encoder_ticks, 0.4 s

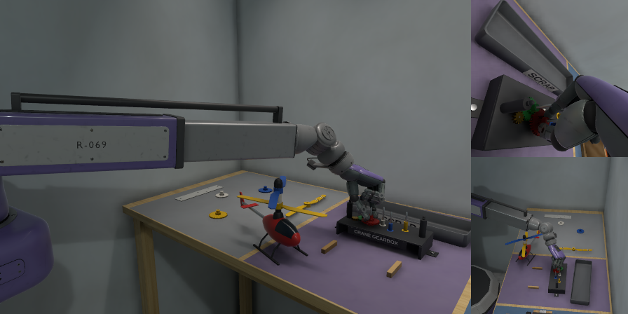R joints 27 84 248 -32 -53 18, 746 -445 64, -23 -29 -93, 77 -64 1, 0, tips 15 39 122, 16 62 122, 7 33 73, -8 29 66, -17 31 58. Torso joints 608. Base. Camera -100 -628 399, 80 56 -22, 57 -82 -3
2353,3007,248,1684,1443,2250,0,15,39,122,16,62,122,7,33,73,-8,29,66,-17,31,58,608,0,0,2048

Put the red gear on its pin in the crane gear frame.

2353,3010,248,1686,1441,2248,0,15,36,122,16,65,122,7,33,74,-8,28,66,-17,31,59,608,0,0,2048
